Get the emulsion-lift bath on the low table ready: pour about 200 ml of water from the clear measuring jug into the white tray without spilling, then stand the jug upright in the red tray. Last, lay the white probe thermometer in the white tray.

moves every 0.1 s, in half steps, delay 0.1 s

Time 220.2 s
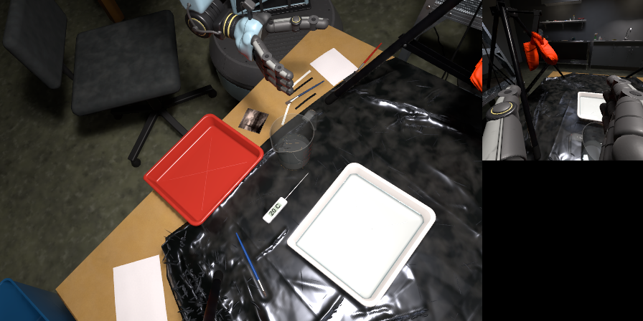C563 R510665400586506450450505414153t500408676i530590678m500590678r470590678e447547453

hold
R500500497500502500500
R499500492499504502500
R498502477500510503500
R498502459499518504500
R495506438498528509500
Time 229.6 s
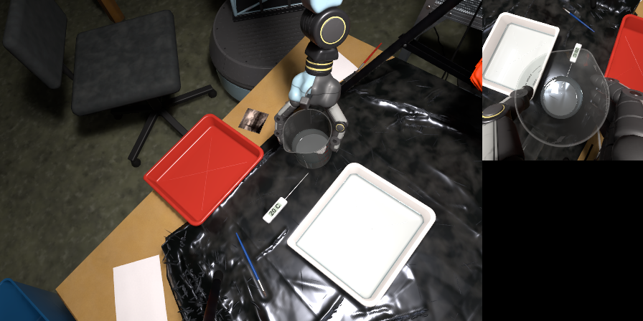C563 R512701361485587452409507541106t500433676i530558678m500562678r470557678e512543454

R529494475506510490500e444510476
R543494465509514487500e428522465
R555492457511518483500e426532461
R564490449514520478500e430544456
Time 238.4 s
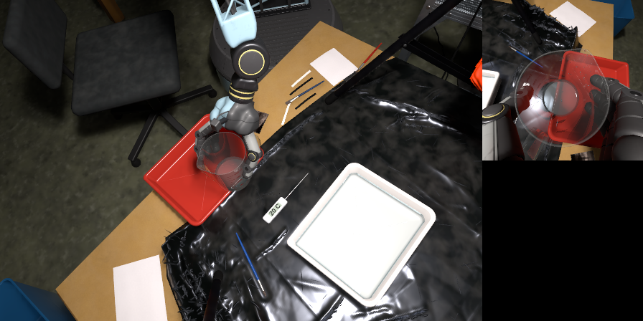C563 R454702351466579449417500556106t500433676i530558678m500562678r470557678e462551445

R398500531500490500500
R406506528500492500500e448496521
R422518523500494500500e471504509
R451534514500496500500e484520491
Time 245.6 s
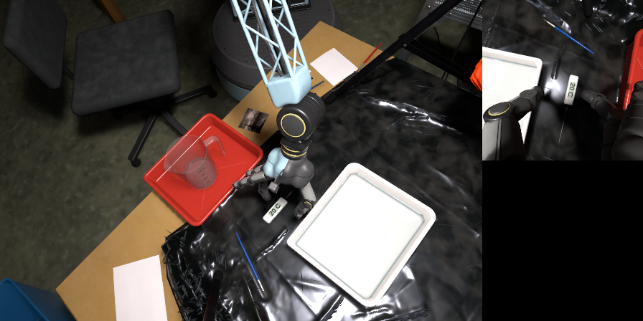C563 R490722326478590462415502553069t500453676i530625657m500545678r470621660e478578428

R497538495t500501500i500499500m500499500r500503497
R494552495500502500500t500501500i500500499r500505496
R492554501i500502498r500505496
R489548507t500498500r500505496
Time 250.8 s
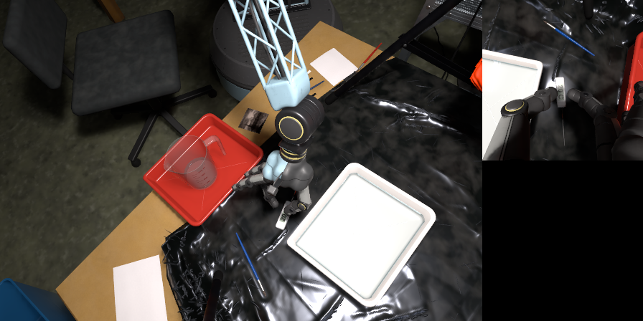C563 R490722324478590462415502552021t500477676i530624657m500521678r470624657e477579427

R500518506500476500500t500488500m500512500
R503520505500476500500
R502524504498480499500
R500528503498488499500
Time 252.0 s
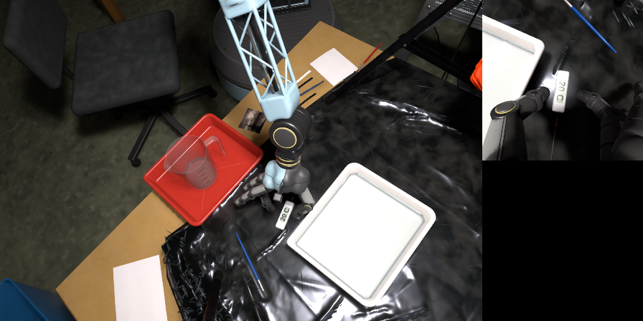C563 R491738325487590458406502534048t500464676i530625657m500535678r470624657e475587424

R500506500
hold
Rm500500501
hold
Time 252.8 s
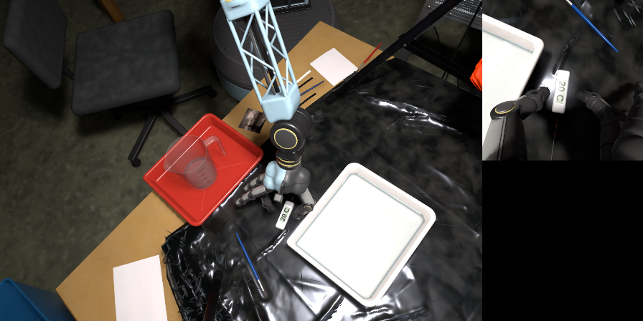C563 R491739325486590458406501534047t500464676i530625657m500534678r470624657e475588424

Rt500511500m500488500
Rt500512500m500488500
Rt500512500m500489500
Rt500504499i500499502m500495498r500499501
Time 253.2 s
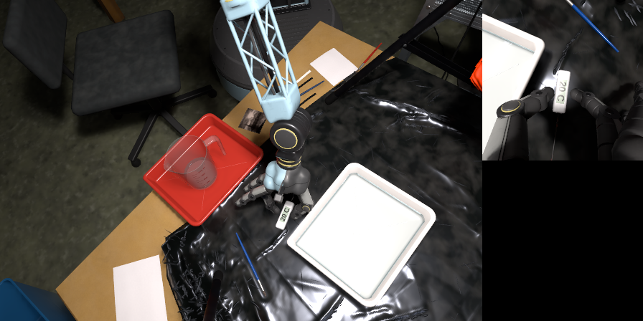C563 R491739325487590458406502534026t500473676i530625657m500523678r470624657e475588424

Rt500508497i500496504m500489496r500495504
Rt500511496i500493506m500483493r500493506
Ri500493506m500485494r500492506
Rt500512496i500492506m500485494r500492506
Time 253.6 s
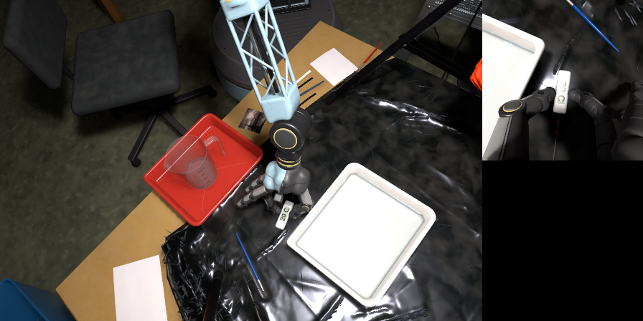C563 R491739325487590458406502534021t500475676i530620661m500520677r470620661e475588424

Ri500492506m500485495r500492506
Ri500492506r500492505
Ri500492505r500492505
Ri500492505r500492505
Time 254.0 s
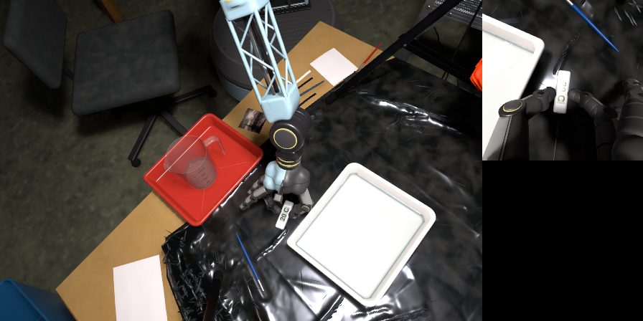C563 R491739325487590458406502534021t500476675i530611667m500519677r470611667e475588424

Ri500492505r500492505
Ri500492505r500492505
Ri500492504r500492505
hold
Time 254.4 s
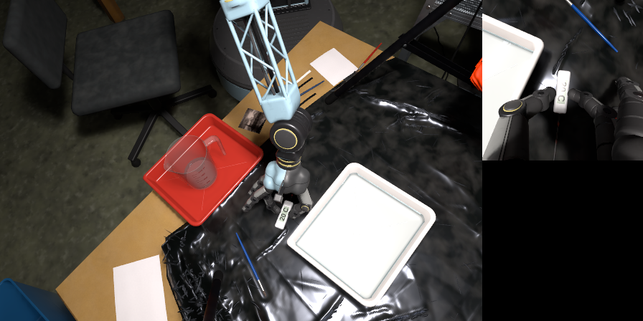C563 R490739325486590458406501534021t500476675i530602673m500520677r470608669e475588424

Ri500497501r500492505
Ri500497501r500492505
hold
hold
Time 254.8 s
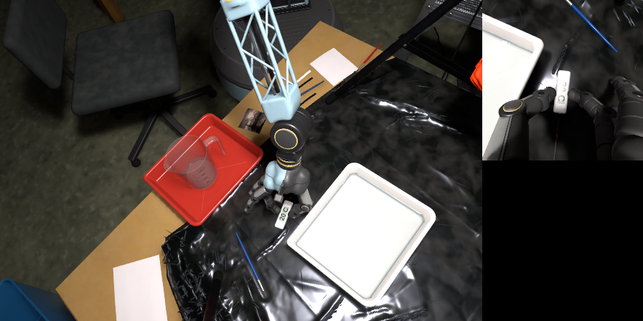C563 R490739325486590458406501534021t500476675i530596675m500520677r470607670e475589424

hold
Ri500499500r500492505
R500502500
R500500500
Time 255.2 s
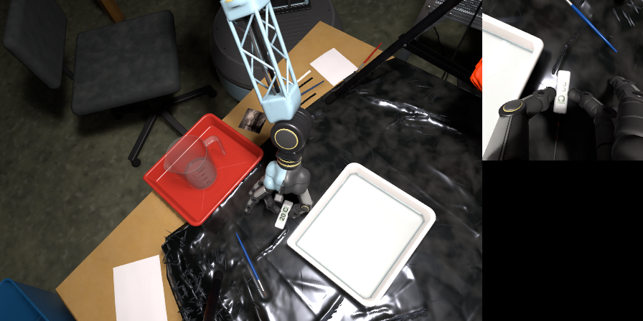C563 R490739326486590458406500534021t500476675i530595676m500520677r470607671e475589424

R500496500r500494503
R501492498
R501488498
R500482500r500495502
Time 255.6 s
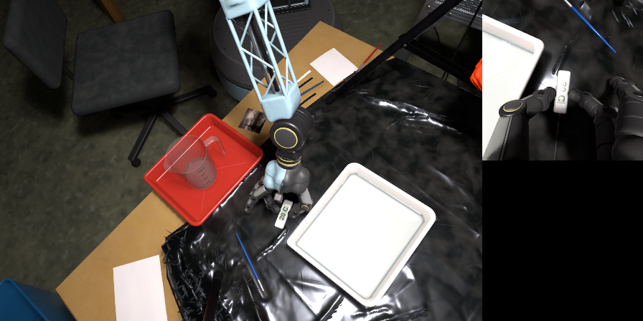C563 R490737326486590458406501534021t500476675i530594676m500520677r470601673e475588424

R500474500t500508498i500500501m500490497r500495502
R500464500t500505499m500494498r500495502
R500456500i500501500r500498501
R500446500i500501499e491464513
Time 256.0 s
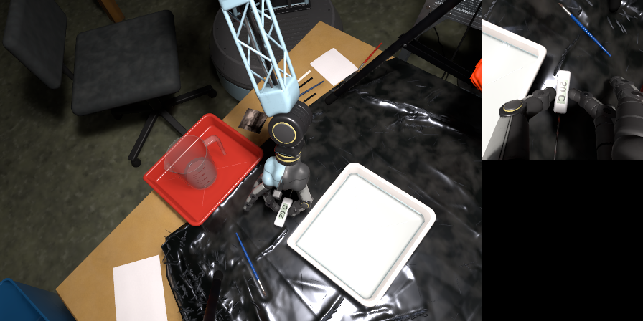C563 R490731325486590458406502534022t500476676i530595676m500520678r470596675e474584426

R500444500i500502499r500501500e489462517
R500454500e488470514
R500472500e491484508
R503488500501500498500e495494503
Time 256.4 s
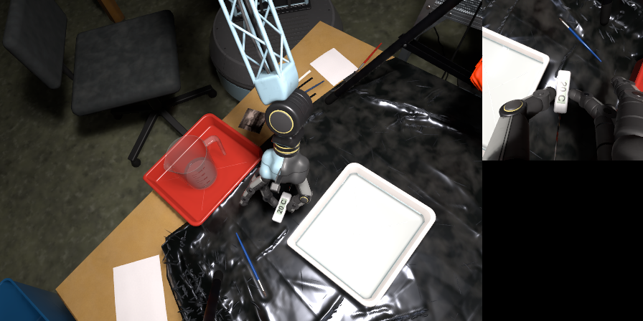C563 R490721326486590458406502534022t500476676i530597675m500521678r470597675e471576429

hold
hold
hold
R508500496500498500500
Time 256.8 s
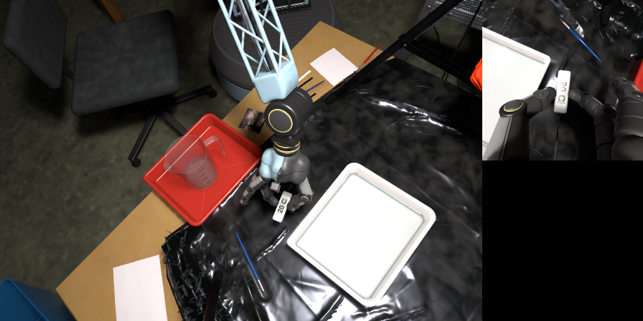C563 R491720326487590458406502534022t500476676i530597675m500521678r470597675e471575429

R521500491502496501500
R547498482500490503500
R570498473500484503500
R591496464500480503500
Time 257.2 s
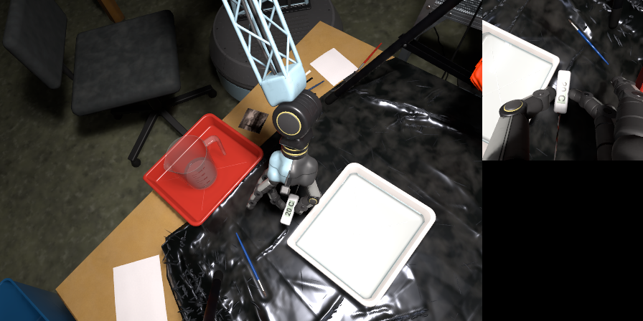C563 R498720323488590458404501529022t500476676i530597675m500521678r470597675e472577428

R597496459500478503500
R602498461500478503500m500492497
R603500462500478503500t500506498i500499500m500490497r500499500
R603502459499476504500t500508497m500488496e551552483
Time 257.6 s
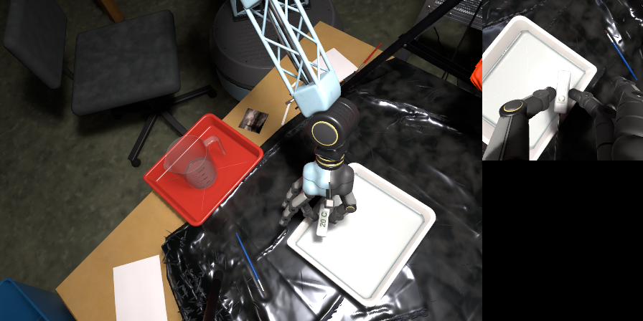C563 R519719314493590457401498513022t500476676i530597675m500521678r470597675e478586425

R600504459497476503500t500509497i500498500m500487495r500498500e553554484
R594510464499480502500t500510496m500485494e549560486
R578520470499482502500t500511496i500499501m500484494e547562488
R555536479499488502500e538558493
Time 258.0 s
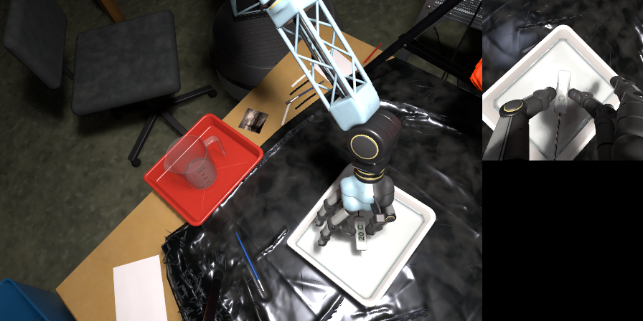C563 R539721306497590457400495497021t500476676i530595676m500520677r470595676e489599421

R528550489497494500500r500500501
R510558495498498499500
R503554500
R500542500t500509497m500487495
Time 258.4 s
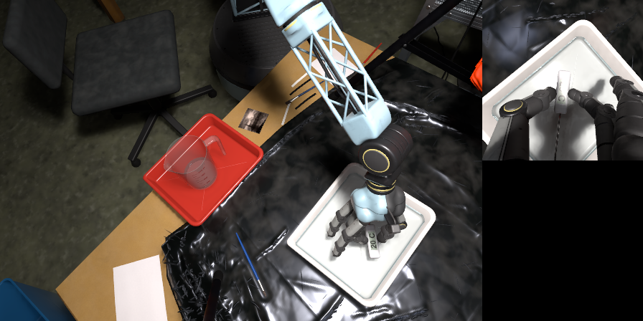C563 R545733303498590457400495493021t500476675i530595677m500520677r470595676e495614419

R499528502t500506498i500499500m500491497r500499500
R498514499t500505499i500500499m500493498r500500499
R500506500i500502499r500502499
Rm500492497
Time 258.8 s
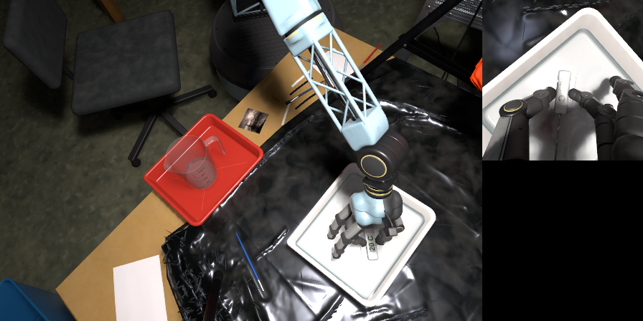C563 R545737303499590456400495493022t500476676i530594676m500521678r470594676e496616419

Rm500492498r500501500
R499502502r500501500
hold
Rt500505499i500501499m500493498r500501499
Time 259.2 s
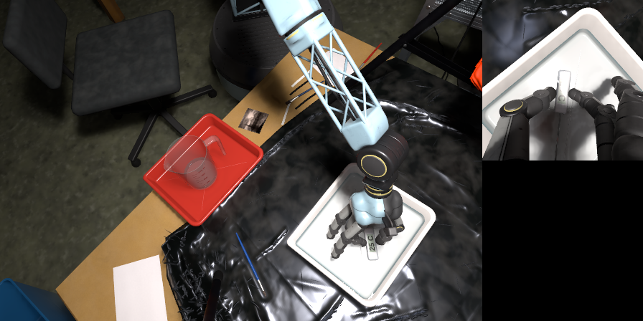C563 R545737303499590456400495493022t500476676i530597676m500521678r470597676e496616419

Rt500492502i500508496m500506501r500507496
Rt500469503i500518489m500532503r500517490
R500502500t500460502i500521487m500549500r500521486
Rt500452499i500516489m500545499r500516489
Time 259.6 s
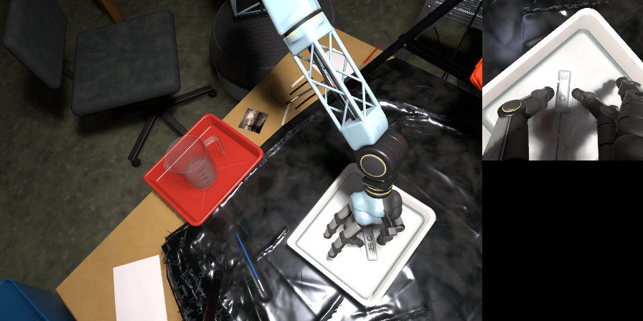C563 R545737303499590456400495493047t500466678i530607670m500536681r470607670e495616419

Rt500455495i500512491r500514489
Rt500461492i500508493r500508494
Rt500472492i500506495m500504499r500506496
Rt500489496
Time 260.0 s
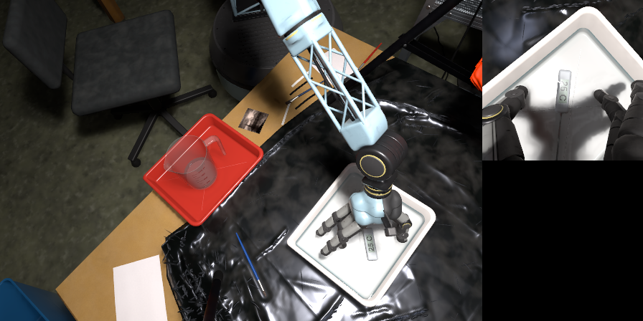C563 R545737303499590457400495493132t500417674i530622659m500572679r470624658e495616419

Rt500507502
Rt500511503
Rt500512504r500501499
hold
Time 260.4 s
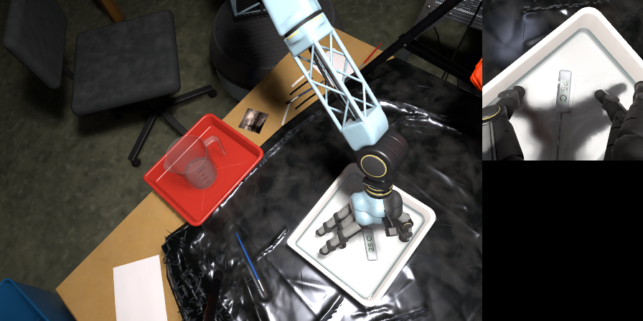C563 R545737303499590456400495493130t500420674i530625657m500573678r470624658e496616419

Rt500506502
Rt500506502
R498500499t500506501
R498496499t500506501
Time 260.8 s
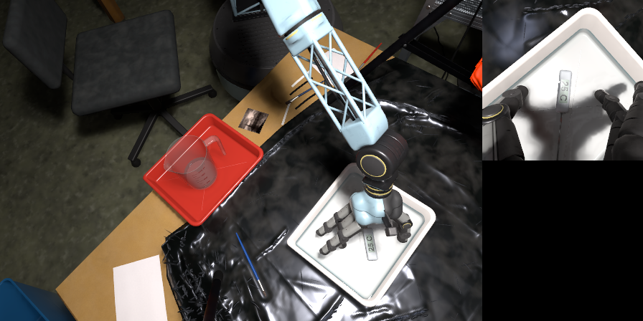C563 R545737303499590456400496493127t500423676i530625657m500573678r470623658e495616419

R499480502
R500462500t500502500
R499438502t500498500
R500426506
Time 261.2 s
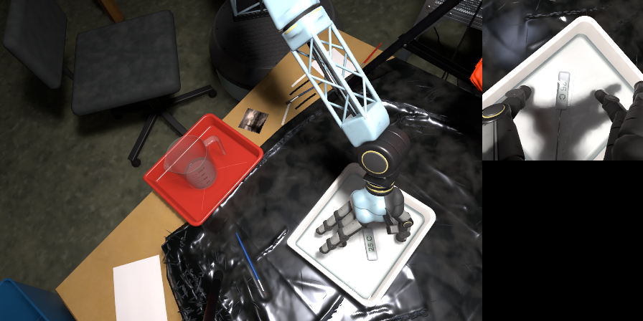C563 R545731303499590456400495493122t500428676i530625657m500573678r470623658e495613419

R502414520
R501412535e483404520
R500410552
R499412562
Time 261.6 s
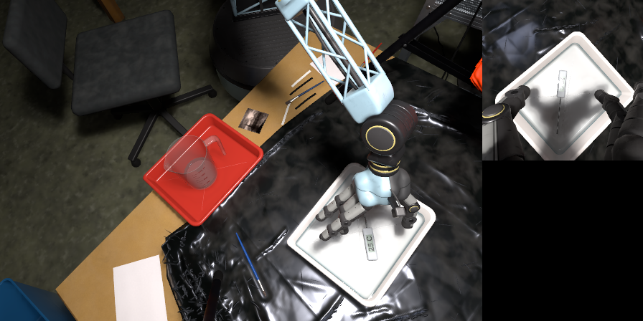C563 R545713309499590456400495493124t500426677i530625657m500573678r470623658e491597422

R498418564
R499430557
R500452540
R500474521
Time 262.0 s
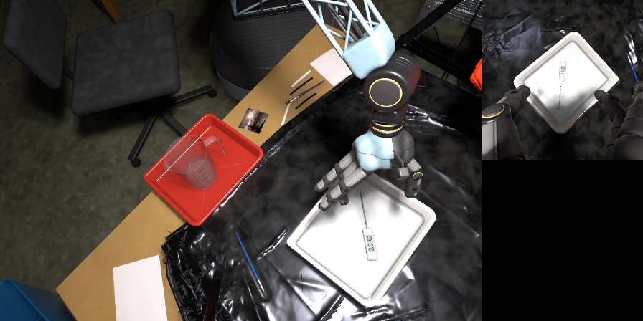C563 R545697321499589455400495493124t500426677i530625657m500573678r470623658e487575429

R501492508
R500498503
R500500500
hold
